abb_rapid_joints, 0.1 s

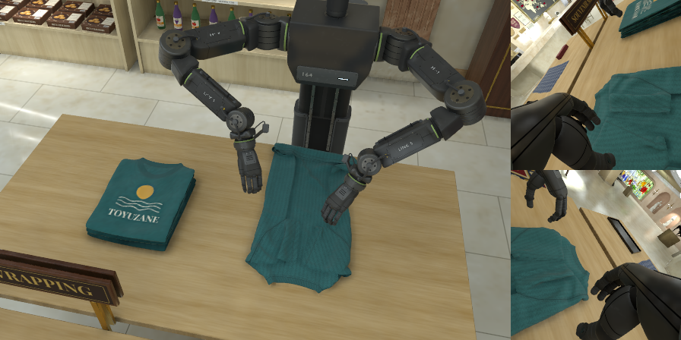R joints 98 57 -121 122 50 -42 55, 469 -170 1008, -4 -2 -100, 87 49 -4, 41, tips 13 12 104, 18 66 105, 3 66 105, -11 67 103, -23 69 92. L joints 95 36 -127 107 48 -29 56, 493 82 953, -4 1 -100, -74 68 4, 41, tips 13 -12 104, 17 -66 105, 4 -66 105, -10 -67 103, -23 -69 92. Torso joints 835. Base. Camera 1432 15 2055, -69 -13 -71, -20 98 1
T_ROB_R: MoveAbsJ [98.0,57.4,-121.0,122.0,50.1,-42.0,54.6], vmax, fine, tool0;
T_ROB_R: g_MoveTo 40.9;
T_ROB_R: Set_thumb [12.6,12.4,104.5];
T_ROB_R: Set_index [17.9,65.9,105.4];
T_ROB_R: Set_middle [3.4,66.0,105.2];
T_ROB_R: Set_ring [-10.6,67.4,102.5];
T_ROB_R: Set_little [-23.2,68.6,91.8];
T_ROB_L: MoveAbsJ [94.8,36.4,-127.2,107.4,48.3,-28.8,56.2], vmax, fine, tool0;
T_ROB_L: g_MoveTo 41.4;
T_ROB_L: Set_thumb [12.6,-12.1,104.3];
T_ROB_L: Set_index [17.4,-66.1,105.0];
T_ROB_L: Set_middle [3.5,-66.0,105.1];
T_ROB_L: Set_ring [-10.5,-66.5,102.6];
T_ROB_L: Set_little [-22.8,-68.8,91.5];
Set_torso [835.2];
Set_base [0.0,0.0,0.0];

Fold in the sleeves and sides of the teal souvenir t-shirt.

T_ROB_R: MoveAbsJ [99.6,58.1,-123.6,118.9,55.9,-35.4,43.8], vmax, fine, tool0;
T_ROB_R: g_MoveTo 40.8;
T_ROB_R: Set_thumb [12.8,11.8,104.5];
T_ROB_R: Set_middle [3.4,65.9,105.2];
T_ROB_R: Set_ring [-10.6,67.2,102.5];
T_ROB_L: MoveAbsJ [94.6,33.4,-129.6,100.9,60.0,-20.2,38.8], vmax, fine, tool0;
T_ROB_L: Set_thumb [12.7,-12.0,104.2];
T_ROB_L: Set_index [17.3,-66.3,105.0];
T_ROB_L: Set_middle [3.5,-66.4,105.3];
T_ROB_L: Set_ring [-10.5,-66.3,102.6];
T_ROB_L: Set_little [-22.7,-68.7,91.5];
